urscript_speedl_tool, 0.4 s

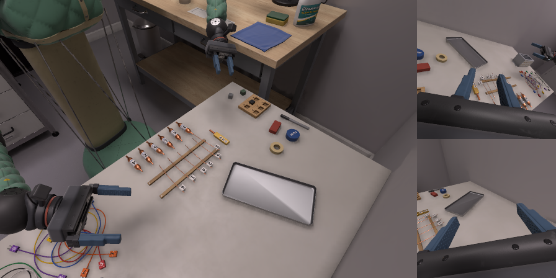R -202 488 190, 98 21 5, 11 -25 -96, 110. L 50 497 724, 12 26 -96, -94 -28 -20, 41. Camera 717, -2 78 63, 100 2 0

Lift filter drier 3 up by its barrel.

speedl(in_tool([0.000, 0.000, 0.001, 0.00, 0.00, 0.00]), a=5) # right
rq_move(0) # right
speedl(in_tool([-0.070, 0.076, 0.042, 0.32, -0.19, -0.04]), a=5) # left
rq_move(159) # left
